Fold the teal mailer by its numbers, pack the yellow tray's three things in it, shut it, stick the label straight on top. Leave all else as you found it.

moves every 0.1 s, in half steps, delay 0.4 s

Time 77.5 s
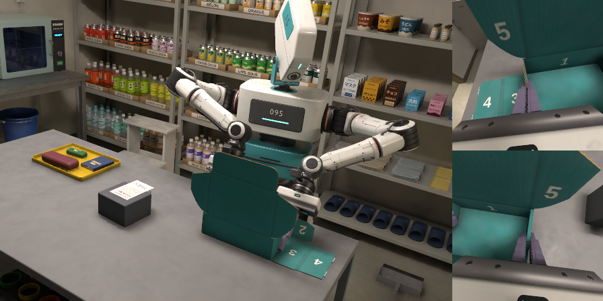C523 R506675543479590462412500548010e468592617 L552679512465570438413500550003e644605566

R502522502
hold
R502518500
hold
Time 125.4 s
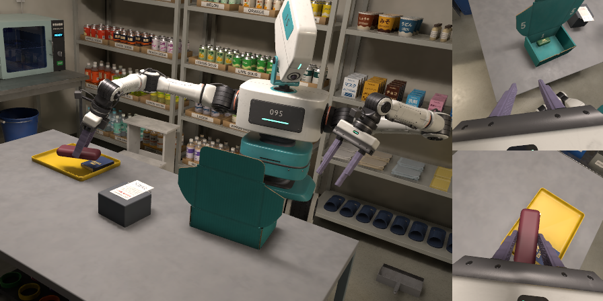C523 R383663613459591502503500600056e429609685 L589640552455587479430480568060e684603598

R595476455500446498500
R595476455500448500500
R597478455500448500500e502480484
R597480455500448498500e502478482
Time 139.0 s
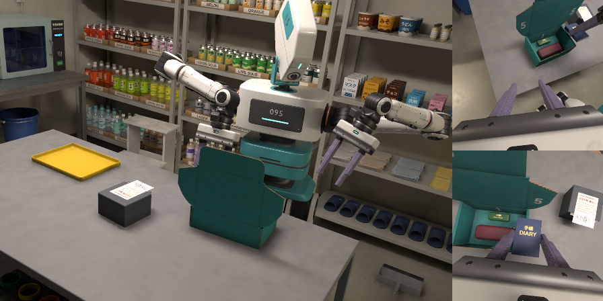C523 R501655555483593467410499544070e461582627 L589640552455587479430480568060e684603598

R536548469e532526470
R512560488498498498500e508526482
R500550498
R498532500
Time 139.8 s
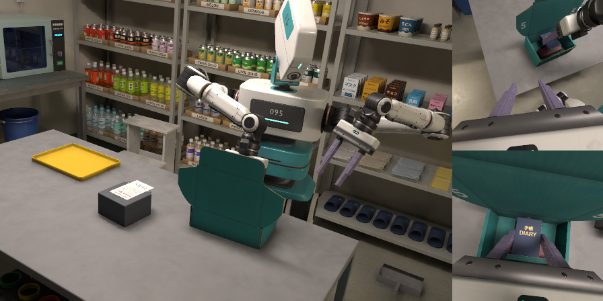C523 R519668539485593466409500541070e477589613 L589640552455587479430480568060e684603598

R500504500
hold
R500504500500500500510 L496498498498502500500
R500504500500500500508 L474482492486520494500
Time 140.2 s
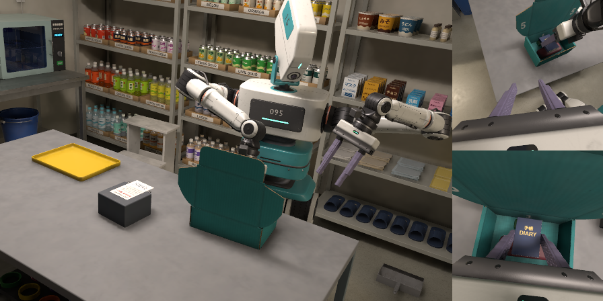C523 R519672539485593466409500541070e477591613 L589640552455587479430480568060e684603598

R500500500 L450466483474538490496
R500478500 L438460481468544488500
R500450500 L438458481466544488500
R500438502 L438456481464546488500e456456473
R496442502500496502495 L436458481464546488495e456458477
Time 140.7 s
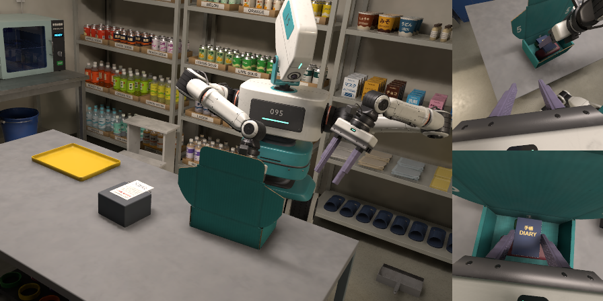C523 R519672539485593466409500541078e477591613 L584636550455586477440490579060e681598595

R482460510496478506500 L438458481466544488500e456464477
R468480520492458510495 L438458481466544488500e456468477
R462490525490450512500 L436458481466546488500e454472479
R462492523488448512495 L434458481466546490500e454476481
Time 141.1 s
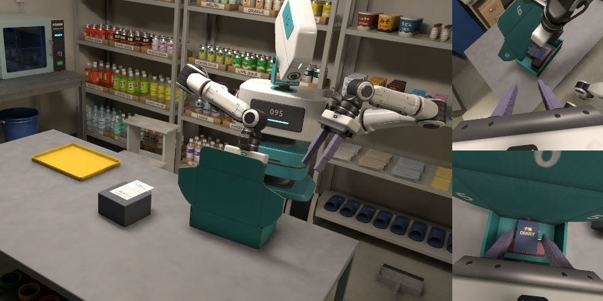C523 R519661539485593465408500540073e477586615 L570627546454584470471518594051e670588588

R462492523488448512500 L434458477466546490500
R462490525490450512495 L430460471468544488495
R464490527490450514500 L423468453474534492500
R464492527490448514500 L421480433482522496500
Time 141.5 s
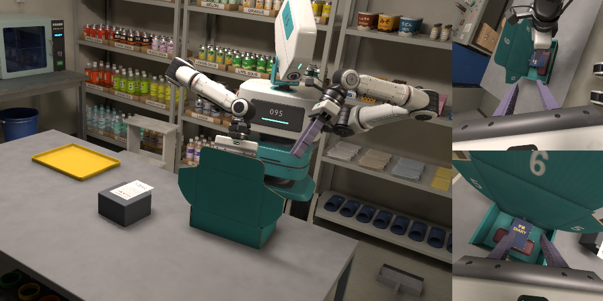C523 R512657543490589456401494511063e467584622 L558619543451581466502540592051e662583585

R464492525490448512500e441520567 L425492421490512498500
R464492527490448512490 L433500421
R464492529490448514500 L459502449
R464492529490448514495
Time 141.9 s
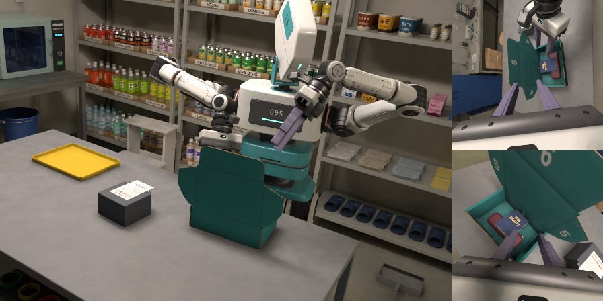C523 R504655549501584446405484473058e451586635 L542611534447577464531557576046e649579579

R466490530490448512500
R466490530490448512494
R464492529490448514500
R462492527490448514500
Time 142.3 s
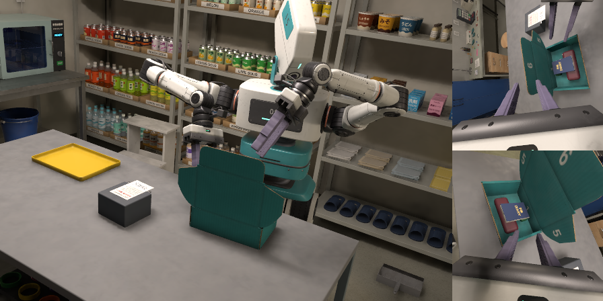C523 R496653555515580442424472441043e439592650 L529611521447577465534558574046e633580573

R454484517488450514500
R446476501488456514506
R446466465492480512500e504490486
R451460431496508508515e515470456
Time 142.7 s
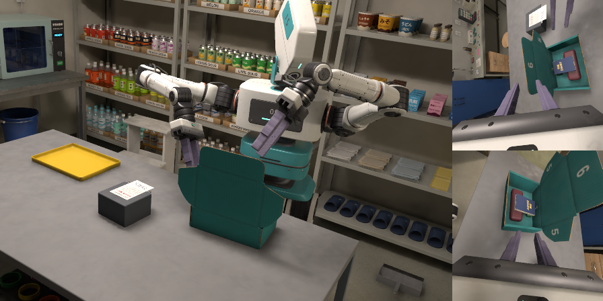C523 R487651563532578446460459418037e431602666 L530611522446576464534559574046e633580573

R455456413500526504500e521464444
R459458417500530502500e523470444
R475474448500520500500e516480466
hold
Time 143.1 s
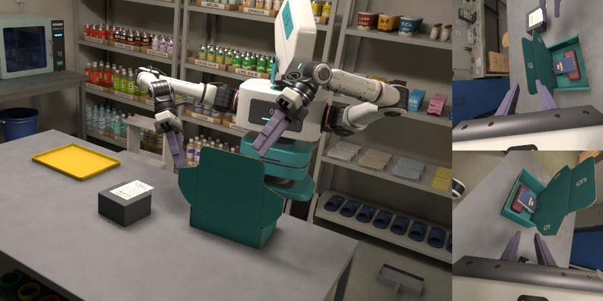C523 R477645558535577447477452415047e431604667 L530611522446576464534559574046e633579573

hold
R500498500498502502500
hold
hold
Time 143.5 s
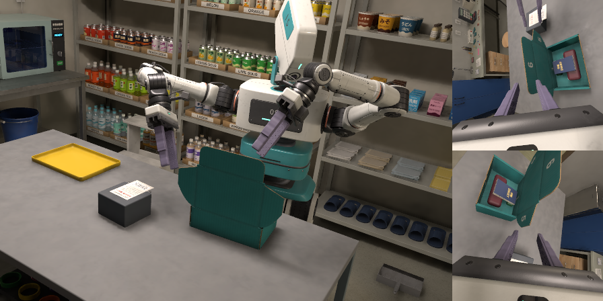C523 R470638545526577442464452420052e435597656 L530611521446576464534559574046e633580573

hold
L486528496
L474554496500500500492e486508492
L474568504506500496500
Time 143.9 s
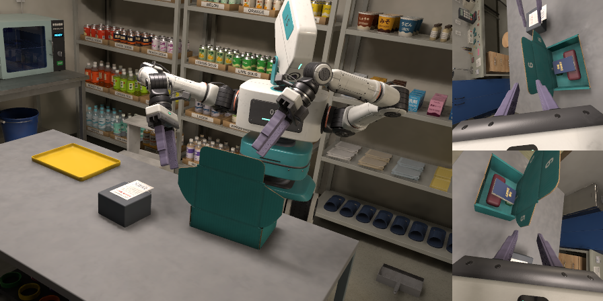C523 R470638545525577442464451420052e435597656 L530611522446576464534559574046e633580573

L480564518512500494480
L488558530522500490500
L495558538532500486484
L497550538534500484500
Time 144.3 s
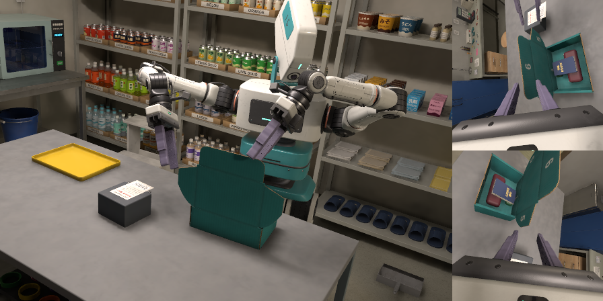C523 R470638545525577441464451420052e435597656 L526620521447578465534557575046e630581572

L500544534532500484484
R500500500 L498522516520500492500
L496508496
L494508492502500500500
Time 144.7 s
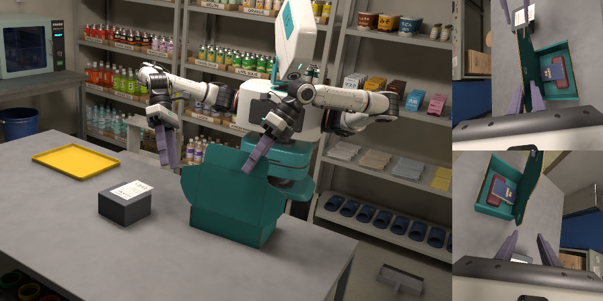C523 R470638545525577442464451420052e435597656 L524632529455588482538537585016e623585569

hold
hold
hold
R504504480
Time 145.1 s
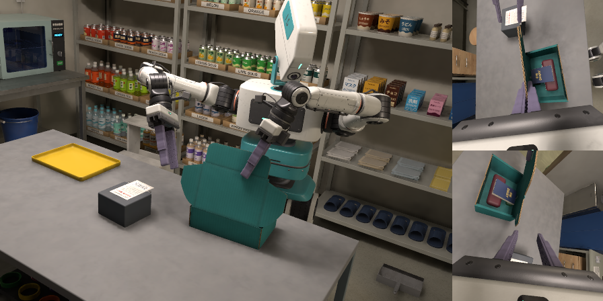C523 R470638545525577441464451420052e435597656 L524634530459590490540528587003e619586569

R511506462
R522510464502500498500
R532512478504500498500
R534514502506500498500
R530516522508500496500
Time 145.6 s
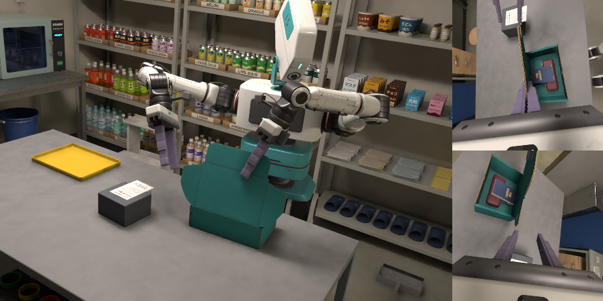C523 R471638542525577441464451420052e437597653 L524633530459591490540528587003e619586569

R532516530510500494500
R540516527512500494500
R554514515512500496500
R564510501510500496500
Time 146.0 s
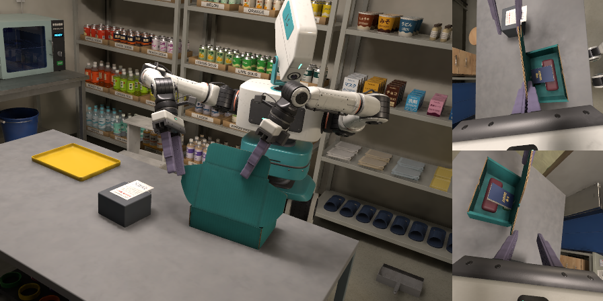C523 R477641540526579444463455419052e438596649 L524633530459591490540528587003e619586569

R568506485508500494500e527484460
R564502473508500494478e533486452
R550502473510500494500e535488452
R536502477510500494460e529496460
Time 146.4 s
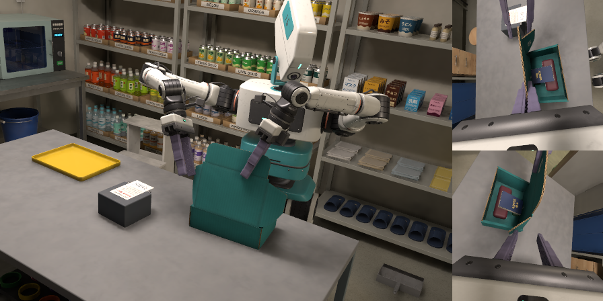C523 R487644545528582451462463415052e440594646 L524633530459591490540528587003e619586569

R520500484506500496460
R508500490502500498467
hold
hold
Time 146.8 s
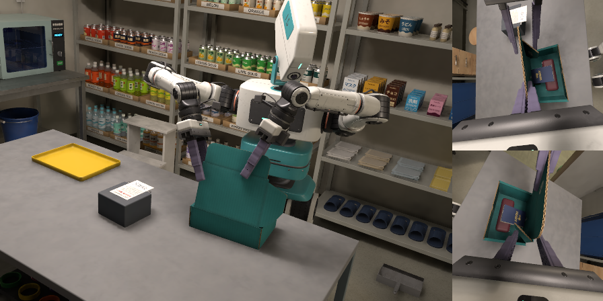C523 R498644541531584456461470413052e446592638 L524633530459591490540528587003e618586569

hold
hold
hold
hold
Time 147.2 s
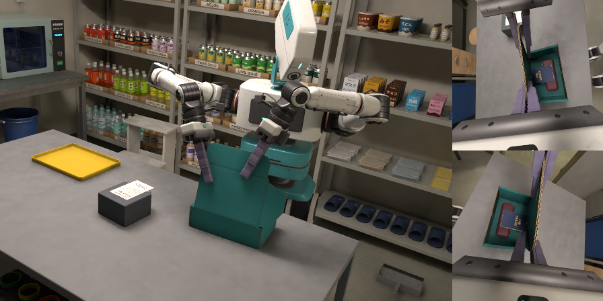C523 R501644539533585459460473412009e448592635 L524634530459591490540528587003e619586569

L496508496500500500520
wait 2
L498500498
L516462502
L534426506
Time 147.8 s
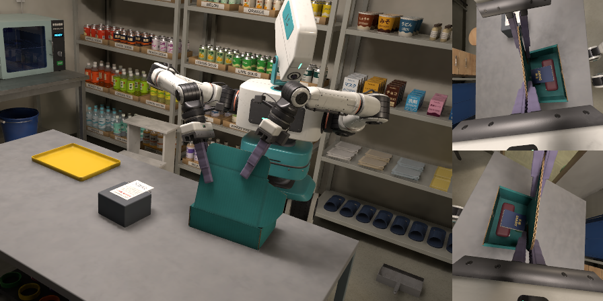C523 R501644539533585459461473412008e448592635 L524634530459591490540528587008e618586569

L544410509500500502500
L548418505502500504509
L556446485504504512500
L568476467504506520520
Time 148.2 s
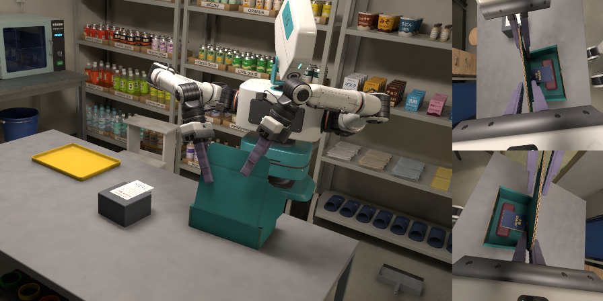C523 R501644539533585459461473412008e448592635 L526629530459591490540528587023e619585569

L575502455506508524500e578538495
L573514451506510526500
L567528447504510528500
L557538445502508528509
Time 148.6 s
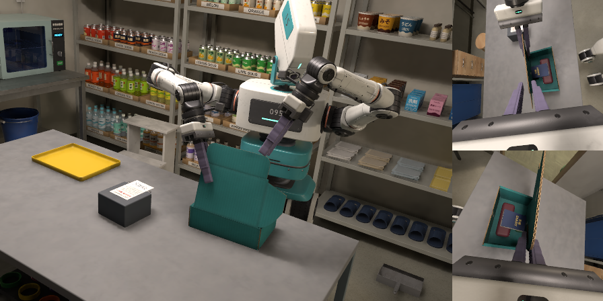C523 R501644539533585459461473412008e448592635 L538614529453588492540529587032e627581571

L537556447496506524500
L519572448490506520500
L507580452488506518500
L501576454490504516500
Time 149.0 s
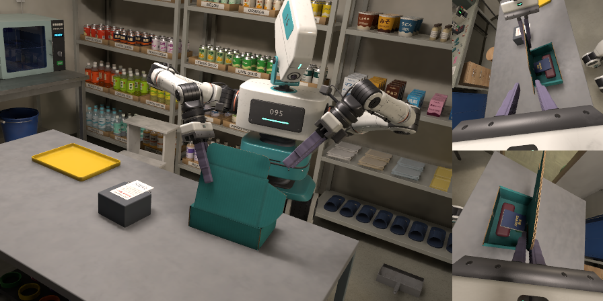C523 R501644539533585459461473412008e448592635 L554620516433575499539535585051e646595569

L482548466494502510500
L464518480498502504500
L456506499502502502500
L460510513506502502500
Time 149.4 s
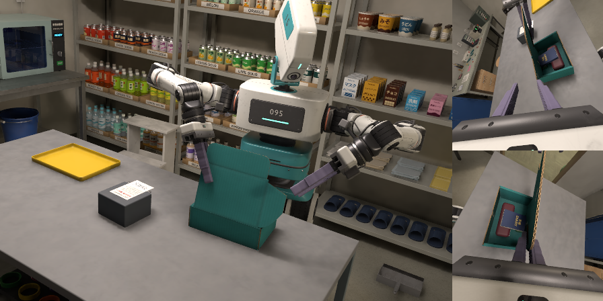C523 R501644539533585459461473412008e448592635 L557634507424565498537546581052e650606568

L480514528508504504500e502502500
L497516540512506508500
L503514546518506510500
L493516550520508512500
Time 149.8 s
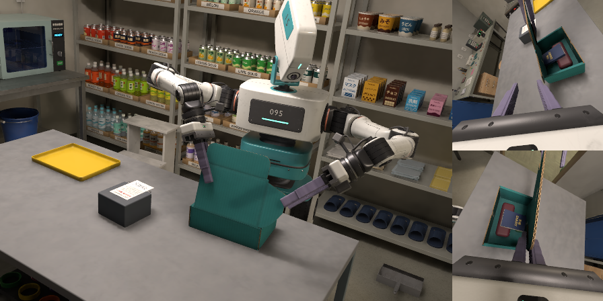C523 R501644538533585459461473412008e448592635 L549639504422562499537548580052e645611566

L473512550518510510500
L457510547516508510500
R502500498498502500500 L441504541514506510500
L438502531514504510478
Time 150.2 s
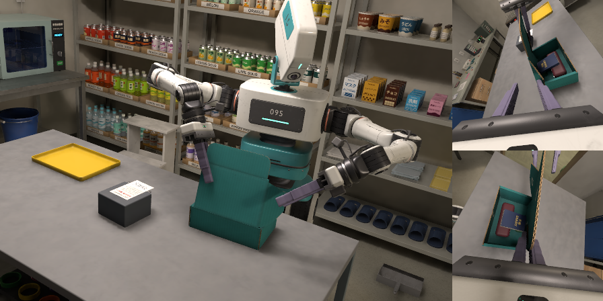C523 R501644539533585459461473412008e448592635 L548642512418557508537541583051e647613566

L446500519518506510500
L460502509520506512460
L476500504512502508460
L488500502504500502460
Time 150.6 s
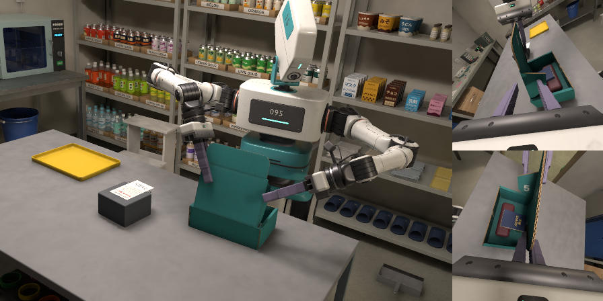C523 R500644539533585459460473412008e448592635 L537644523415548520539534586052e644619565

L496498500500500500475
hold
hold
hold
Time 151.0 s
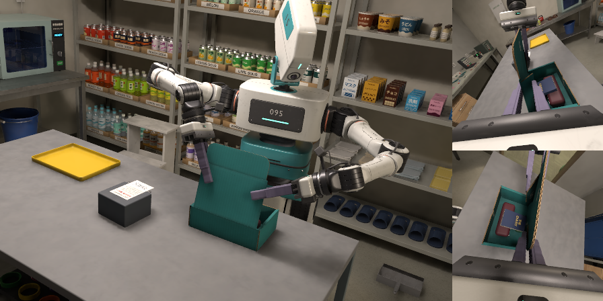C523 R501644538533585459461473412008e448592635 L531644524413541527540527588012e638622563

hold
R502504506490502504510 L502504506490498504500
R504508512480502508520 L506508512480500508500
R506508516476502510500 L508510516476502510500
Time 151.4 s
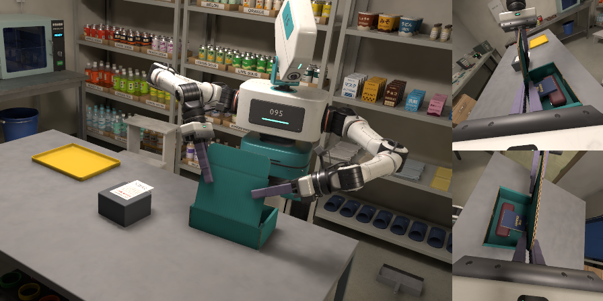C523 R501644538533585459461473412008e448592635 L531644524413541528541528587007e638622563

R506508514478502510500 L506510514480504508500
R504504508 L504508510488504504500
R500494506496500500500
R488464522
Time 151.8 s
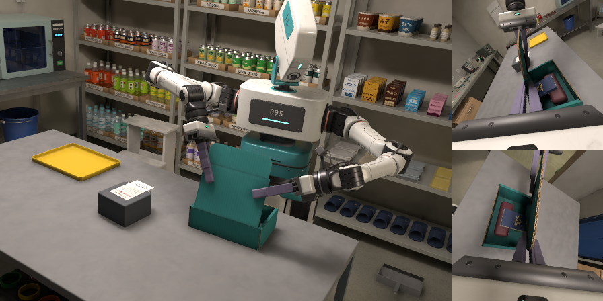C523 R502646541528581449462460416027e445591640 L532645527411540523540540582007e644624565

R477434546
R473418558e483478558 L500504502498502498500
R475420554500500502500e489476552
R476426534500506512500e506466530
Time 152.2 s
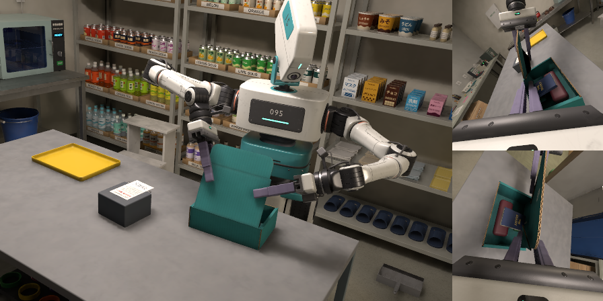C523 R501643544526578444463455419028e443590645 L533645527411539522540545580007e646625566

R478434512500512522500
R486446490500514530500
R494458476498516530500
R514468464496516528500
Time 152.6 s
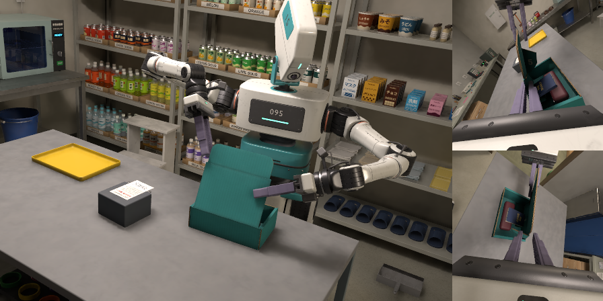C523 R495626554523579443463453420028e441585656 L533645528411539522540546579007e646625566

R537478457496512524508
R563492451496506516500
R579506449496502506512e573474443
R587512449
